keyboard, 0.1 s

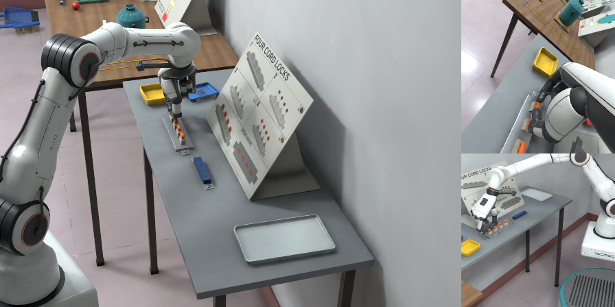R -150 1049 1812, 8 99 -12, -25 13 96, 5, tips 24 47 155, 26 84 156, 9 64 90, -15 61 80, -32 59 73. Base. Camera 1077, 1 55 84, 100 -1 0

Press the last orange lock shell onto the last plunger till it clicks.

> r1 z3
